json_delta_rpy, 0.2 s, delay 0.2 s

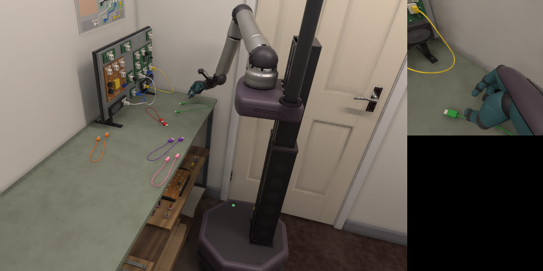R 430 -385 904, 58 20 -79, 36 -93 4, 14, tips 15 27 125, 15 67 126, 7 44 74, -10 40 66, -21 39 60. Base. Camera 144 1252 1667, 9 -84 -53, -99 -15 7

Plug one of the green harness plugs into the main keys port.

{"arm": {"position": {"x": 7.9, "y": 7.2, "z": -6.8}, "rotation": {"roll": 0.0, "pitch": -0.4, "yaw": 0.5}}}
